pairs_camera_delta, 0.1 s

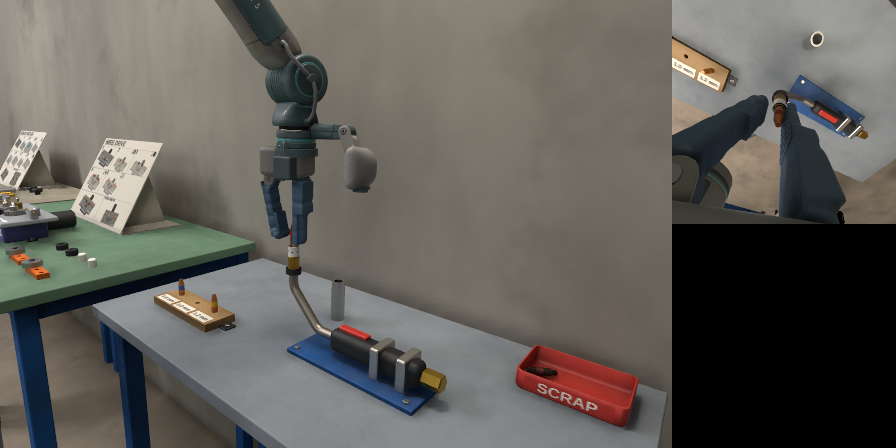R -66 21 716, -2 98 22, 89 11 -44, 21. Camera 369, 2 -97 -22

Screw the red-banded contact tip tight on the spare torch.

position x=+2 y=-1 z=+5 rotation rx=+0.7 ry=-29.7 rz=-6.8
